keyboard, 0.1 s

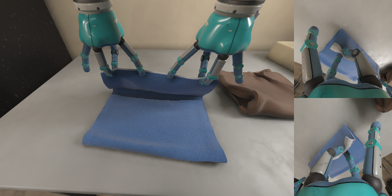R 133 143 224, 1 99 11, -13 12 -98, 1, tips 0 -5 124, 82 0 119, 0 9 124, -76 0 122. L -88 142 257, 1 99 11, 14 -11 98, 1, tips 0 7 124, 75 0 122, 0 -7 124, -76 0 122. Base. Head 0 43. Camera 1046, 0 68 73, 100 0 0

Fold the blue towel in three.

R> a1 f3 s9 i2 x1 L> a2 f3 s10 i1 x1
